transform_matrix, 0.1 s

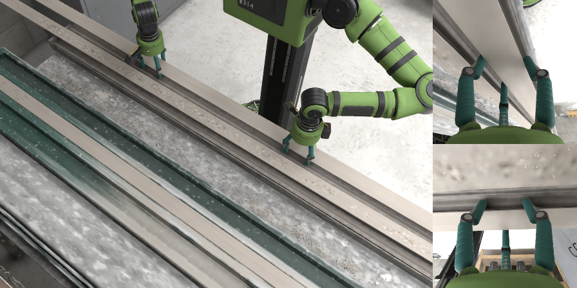R 304 -285 48, 0 0 -100, 50 -87 0, 71. L 304 281 48, 0 1 -100, -100 0 0, 71. Camera 964 476 1123, -42 -32 -85, -60 80 -1
right matrix: 0.866 0.500 -0.002 0.304 0.500 -0.866 -0.004 -0.285 -0.004 0.003 -1.000 0.048; gripper: 0.071
left matrix: -0.001 -1.000 0.005 0.304 -1.000 0.001 0.007 0.281 -0.007 -0.005 -1.000 0.048; gripper: 0.071

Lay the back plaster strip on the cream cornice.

right gripper: 0.085
left matrix: -0.001 -1.000 0.003 0.303 -1.000 0.001 -0.002 0.280 0.002 -0.003 -1.000 0.048; gripper: 0.085
